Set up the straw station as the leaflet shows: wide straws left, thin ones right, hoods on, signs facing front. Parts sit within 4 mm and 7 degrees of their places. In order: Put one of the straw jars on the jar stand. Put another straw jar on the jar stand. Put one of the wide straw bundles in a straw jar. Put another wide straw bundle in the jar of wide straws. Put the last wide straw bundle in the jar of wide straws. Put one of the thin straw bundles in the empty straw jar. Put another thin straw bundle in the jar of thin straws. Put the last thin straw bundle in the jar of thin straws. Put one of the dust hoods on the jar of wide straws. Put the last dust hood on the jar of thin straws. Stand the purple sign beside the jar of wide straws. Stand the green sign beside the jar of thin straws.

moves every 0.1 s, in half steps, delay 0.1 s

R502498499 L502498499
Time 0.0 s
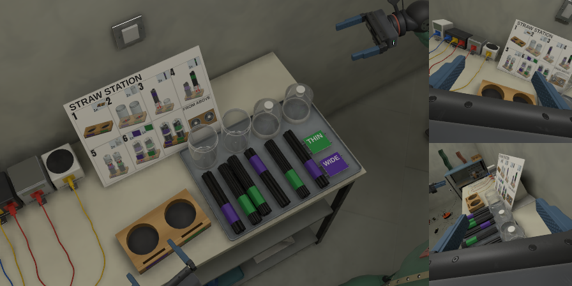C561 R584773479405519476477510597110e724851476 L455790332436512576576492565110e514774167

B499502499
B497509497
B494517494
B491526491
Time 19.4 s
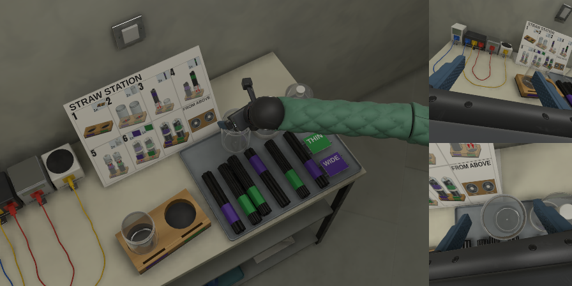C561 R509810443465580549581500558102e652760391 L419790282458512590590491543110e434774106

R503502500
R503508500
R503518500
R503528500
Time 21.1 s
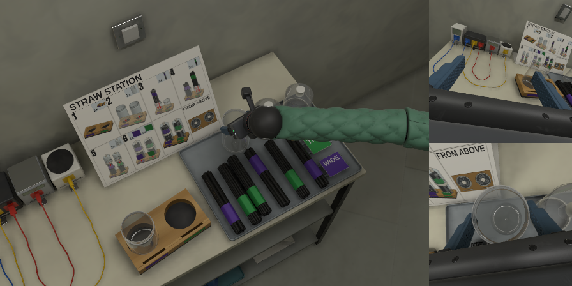C561 R509821443466580549581499558081e651765392 L419790282458512590590492543110e434774106

hold
R503492500
R503482500
R502464497e491486498
R501446493e490478497
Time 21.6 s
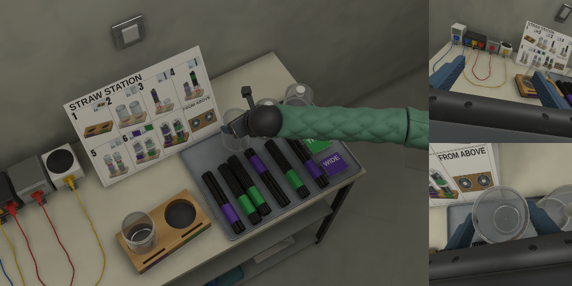C561 R509819444466580549581500558081e652764392 L419791282458512590590491543110e434774106

R492436481500496500500e484478498
R479440463500494500500e477478497
R460454438500490500500e464478497
R445466412500486500500e453482498
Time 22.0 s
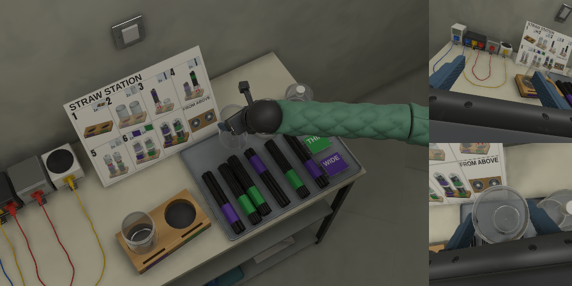C561 R505808438464580548580500560081e651759391 L419790282458512590590492543110e434774106

R434480396498484499500e444486499
R434488391498484499500e437490498
R431492388500482500500e433492498
R431498388500482500500e433496498
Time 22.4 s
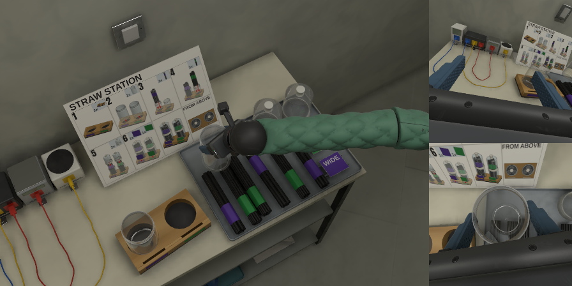C561 R489804414459581543571499570081e639754390 L419791282458512590590491543110e434774107

R432504389499484502500e427496495
R432512389499484502500e423502494
R434512396500484500500e428504494
R442510405502484501500e429506492
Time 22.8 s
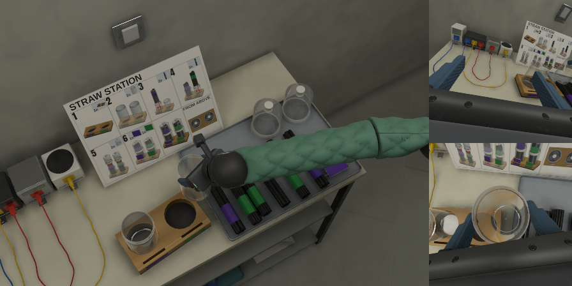C561 R476806394455581538564499577081e629752389 L419791282458512590590491543110e434774107

R456508427500488503500e442504492
R472506449499492502500e458506495
R486500473
R496498489500498500500
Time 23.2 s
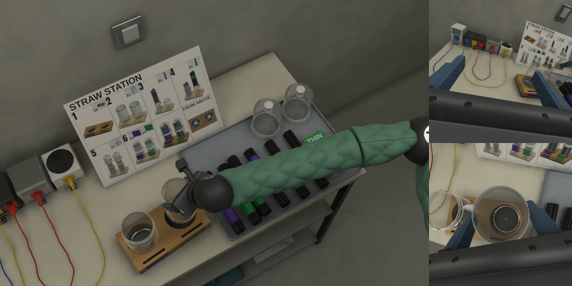C561 R467808380452580535558500582081e618752388 L419790282458512590590492543110e434774107

hold
hold
hold
R503500500
R503506500
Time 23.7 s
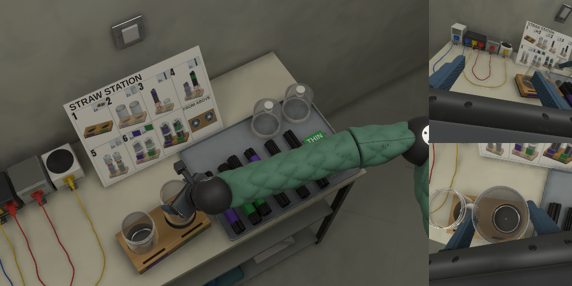C561 R467808379451580534557499582081e617752388 L419790282458512590590492543110e434774107

R501516498
R501524498
R503528500
R503528500
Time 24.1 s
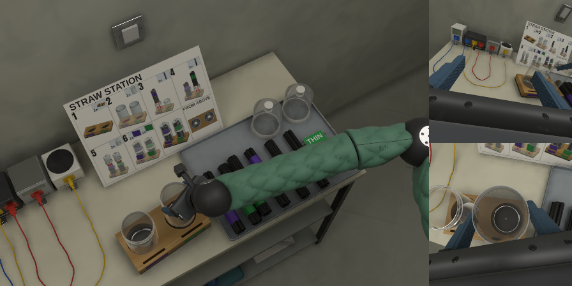C561 R467813379452580534557499582081e616754388 L419790282458512590590492543110e434774107

R503524500
R504522498
R504514498
R503508500
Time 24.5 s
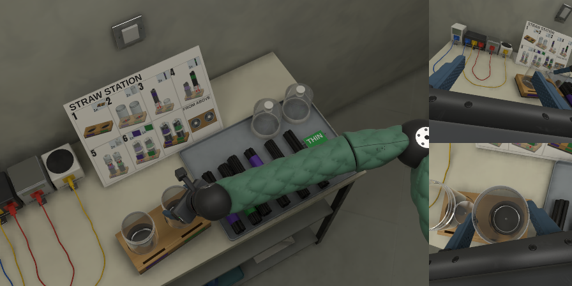C561 R467819379451580534557499582081e616758389 L419790282458512590590492543110e434774107

R503502500
hold
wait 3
R501498498500500500518
hold
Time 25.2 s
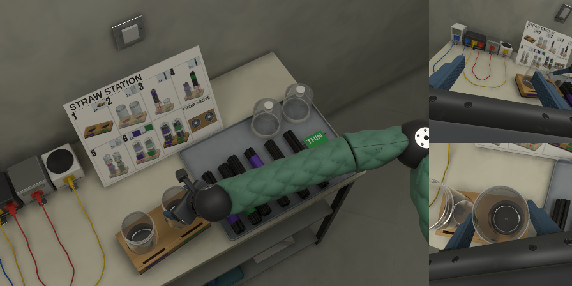C561 R467819379451580535557499582081e616758389 L419790282458512590590492543110e434774107

hold
R503498500
R503492500
R503486500
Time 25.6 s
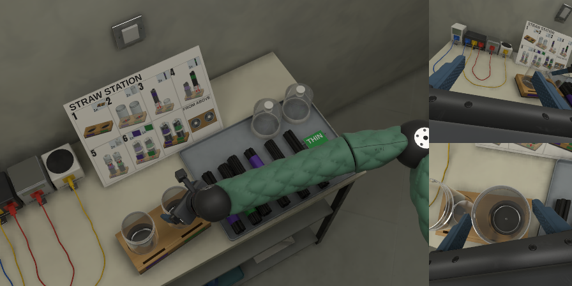C561 R467819379451580535557499582099e616758389 L419791282458512590590491543110e434774107

R503472500e491488495
R503456500
R503444500
R503446500
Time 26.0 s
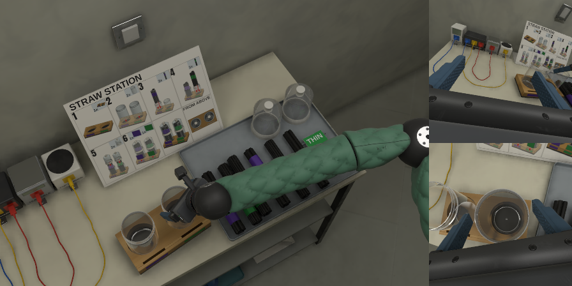C561 R467814379451580535557499582099e616755388 L419790282458512590590491543110e434774107

R503452500
R503466500
R503480500
R503490500
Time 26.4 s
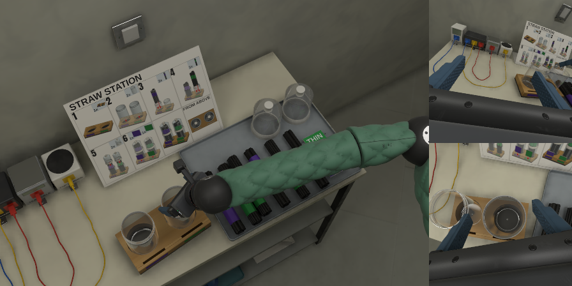C561 R467805379451580534557499582099e617752387 L419790282458512590590492543110e434774107

hold
hold
R507496501504494498460
R513496500511486493460e497492498
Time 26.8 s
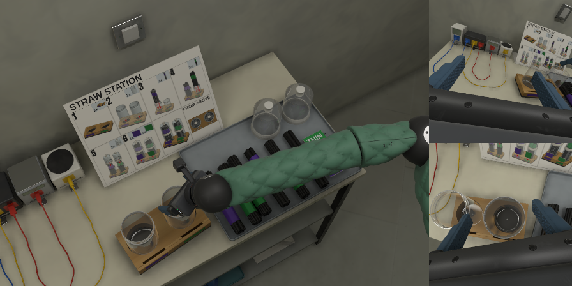C561 R467804379451580535557499582099e617751387 L419791282458512590590491543110e434774107

R521496499520472485460e501484496
R527498498526460477460e504482495
R534498499532452472472e509480495
R538498500535446469500e512478494
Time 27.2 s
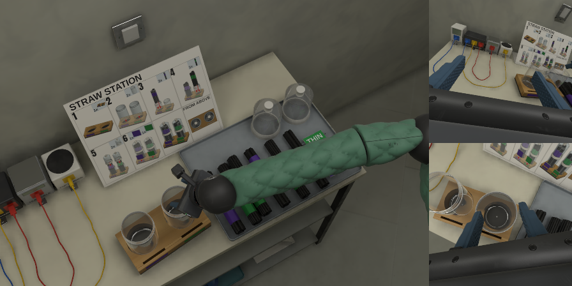C561 R471804379454581536536480591058e619748387 L419790282458512590590492543110e434774107

R538496500536444467500e512476494
R540496498535442466500e512476494
R538498497535442466500e511478493
R540500498533442465500e511480493
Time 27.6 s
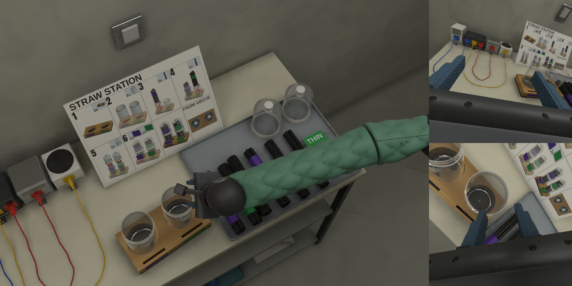C561 R479804379457582539489453588045e624742385 L419790282458512590590492543110e434774107

R538504500532444467500e509482495
R538510500533442465500e509484495
R540524498532442464500e505490497
R540536498530442462500e502494497
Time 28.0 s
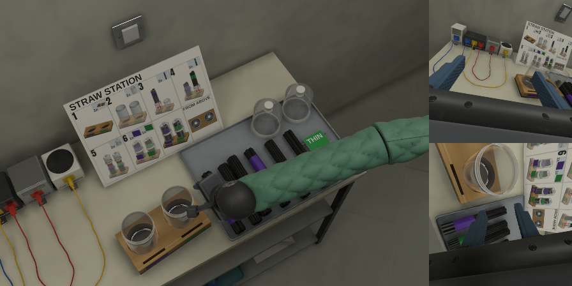C561 R486806379461582542444443560045e628737384 L419791282458512590590492543110e434774107

R540546498530442462500e500498500
R538552500529442464500e497500500
R540556498528442461500
R540558498528442461500
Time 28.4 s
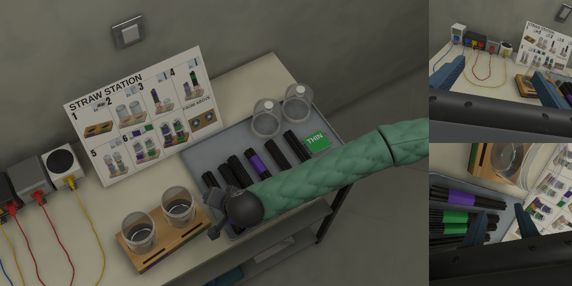C561 R494817379466583544413455518045e631735383 L419790282458512590590492543110e434774107

R538558497527442460500
R538556500526442462500e488496496
R535550497523446465500
R532544498521454468500
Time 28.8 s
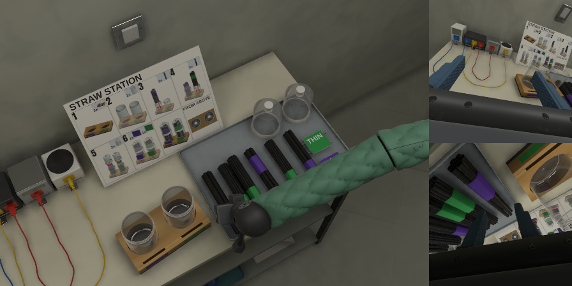C561 R502831379470583547407485467045e630733383 L419791282458512590590491543110e434774107

R524530499514466476500
R516518500507480485500
R509506502503490493500
R504502501
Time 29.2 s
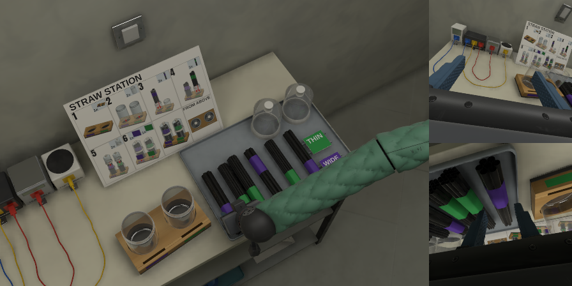C561 R505836379473584548413500451045e630733382 L419790282458512590590492543110e434774107

R503498500
hold
hold
R503504500
R504512498
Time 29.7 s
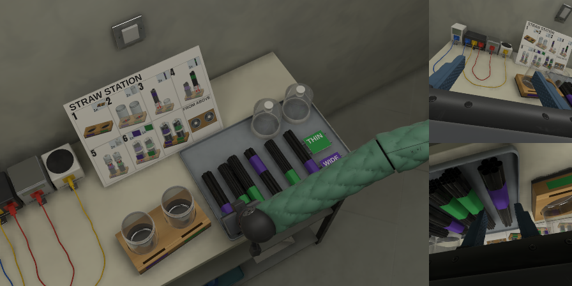C561 R505836379473583548413500450045e629733382 L419790282458512590590492543110e434774107

R504526498
R504534498e481520508
R503538500e480526509
R501532498e488542516
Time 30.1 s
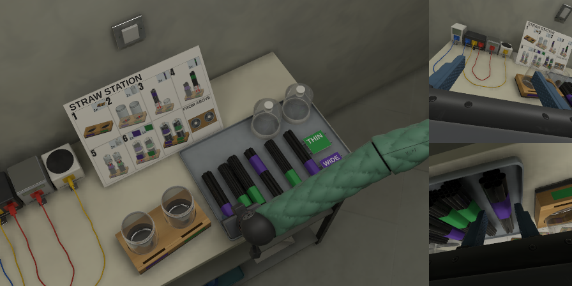C561 R506843378473584548413500450045e627736384 L419790282458512590590491543110e434774107

R501524498e495550519
R503514500e498544516
Re498524509
hold
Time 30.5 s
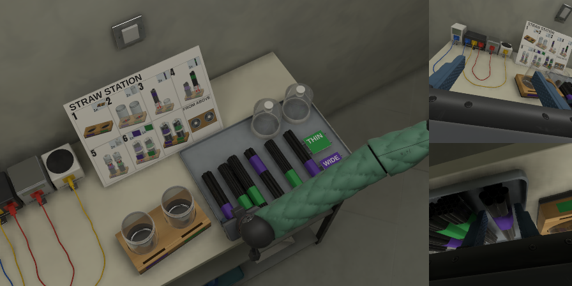C561 R506847378473584548413500451045e628744387 L419790282458512590590492543110e434774107

hold
hold
R503498500500500500475
hold
hold
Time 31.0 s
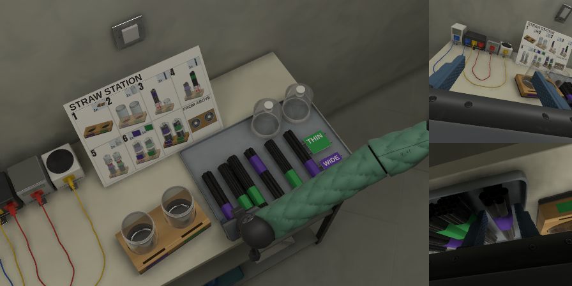C561 R506847378473584548413500450045e628744387 L419790282458512590590492543110e434774107

hold
hold
hold
R501496498
R501486498
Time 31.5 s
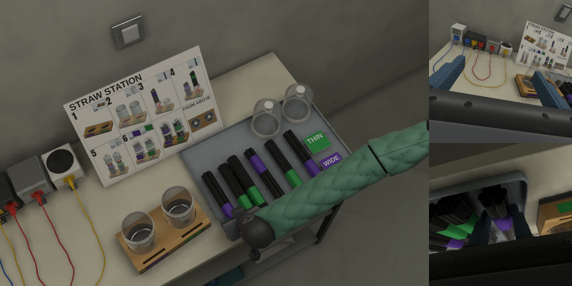C561 R506847378473584548413500451032e628744387 L419790282458512590590492543110e434774107

R502472501
R500450500499502502500
R497430498495506506500
R484412495490512515500e516476492
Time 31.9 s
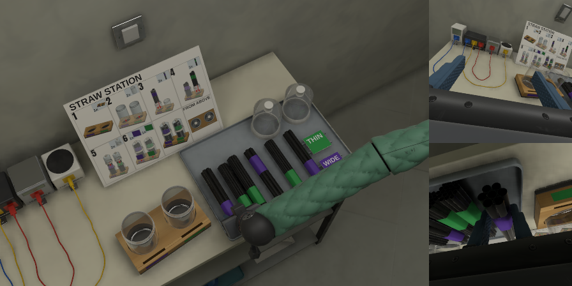C561 R505838378472584547412498452032e631740385 L419790282458512590590492543110e434774107

R469406493483522525500e512484494
R455406489471532533500e506498499
R442406487462540541500e502510504
R434402486458544546500e498514506
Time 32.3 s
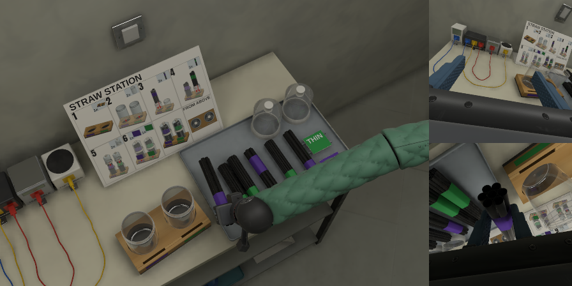C561 R497821376464585540408475471032e634737384 L419790282458512590590492543110e434774107

R436404484457544545500e495516506
R436402484453542542500e486516504
R434402486450542540500e481516505
R434402486450542537500e476514504
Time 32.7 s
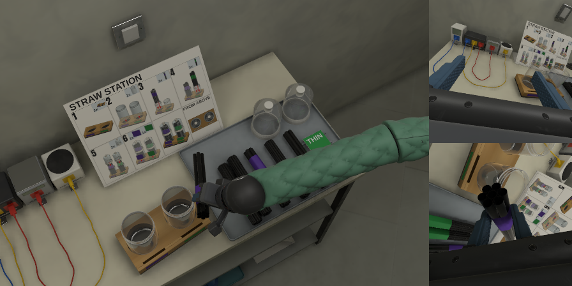C561 R481799373447581525420443519032e633739385 L419790282458512590590492543110e434774107

R436400484446544536500e470510502
R437402483445540533500
R436398484441540532500
R434402486441538529500
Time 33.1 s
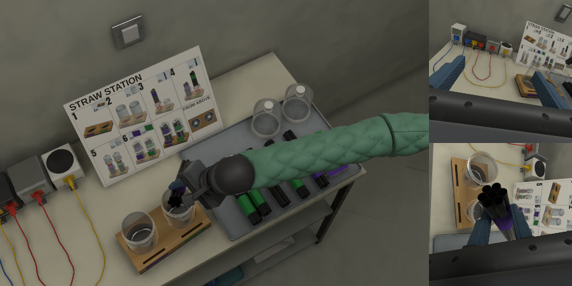C561 R469780370436575513444442559032e630740385 L419790282458512590590492543110e434774107

R434412486439536528500e453510498
R427434483439536525500e444518499
R424466483440532524500e438532501
R421504483444526519500e432544502
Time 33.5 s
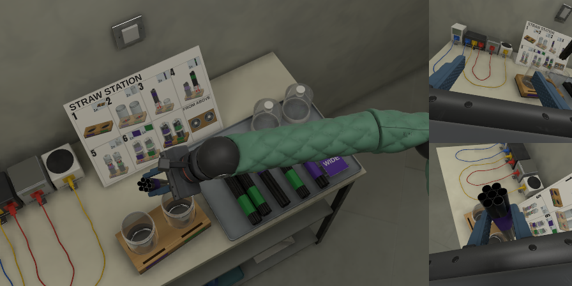C561 R453765367424565500473469591032e622742385 L419790282458512590590492543110e434774107

R427528485452522515500
R442532487464516513500
R465524490478510508500
R488510496
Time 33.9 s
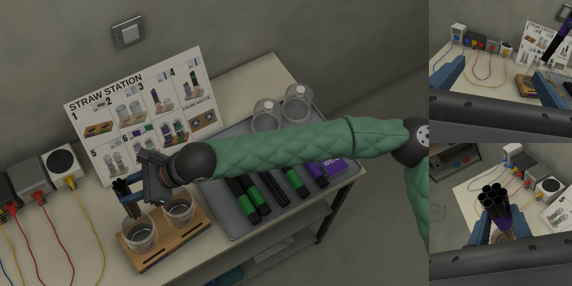C561 R439770365417556492489497599032e610749385 L419791282458512590590491543110e434774107

R500500497497502500500
hold
hold
R502508501
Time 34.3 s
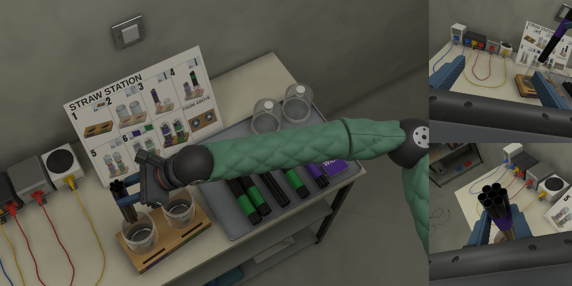C561 R438771364417555492490500600032e609751385 L419790282458512590590492543110e434774107

R502520501
R503546500
R504568498
R503590500
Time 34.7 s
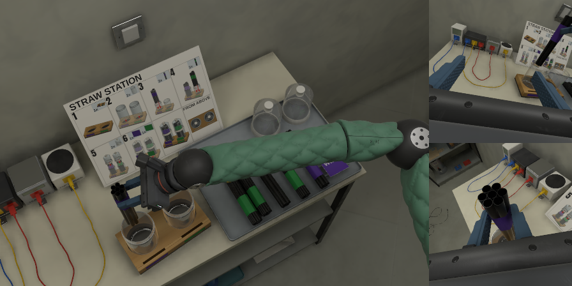C561 R438778364417555492490500600032e609753386 L419790282458512590590492543110e434774107

R503596500e488548508
R503596500e489544507
R504586498e488544506
R504564498e489538504
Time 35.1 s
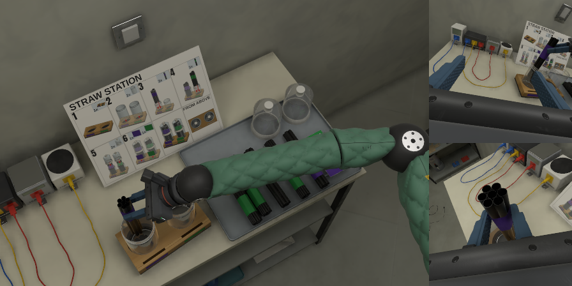C561 R438800364417555492490500600032e608763388 L419791282458512590590491543110e434774107

R503544500e486528502
R503522500
R504512498
hold
